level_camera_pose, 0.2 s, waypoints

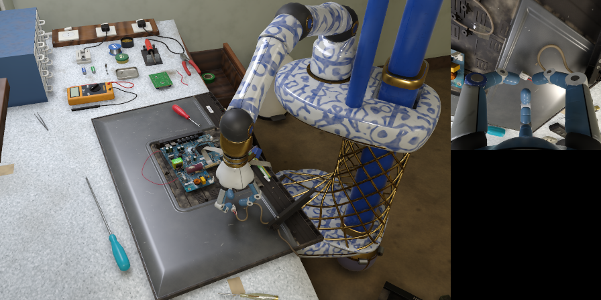R 32 825 770, 0 100 0, 36 0 -93, 24, tips 0 -20 133, 17 10 133, -17 10 133. Camera 1634, 1 64 77, 100 -1 0
R508706443500600500536500407024t500500500i500500500m500500500

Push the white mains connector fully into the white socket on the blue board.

R508710442500600500536500407024
